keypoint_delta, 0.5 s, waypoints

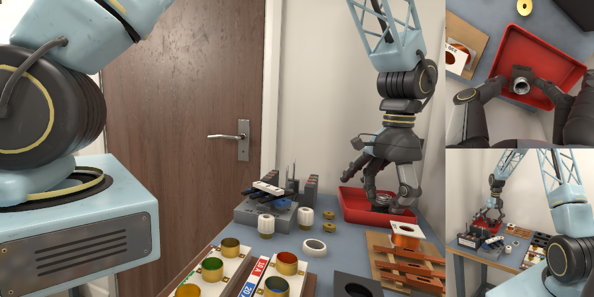R 386 218 559, -3 100 5, -6 -5 100, 54, tips 0 -39 176, 30 123 159, 0 38 178, -30 122 159. Camera 264, 0 17 99, 100 0 0

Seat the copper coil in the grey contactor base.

R499460497503499494497500502t500499500i500502498m500501500r500503498
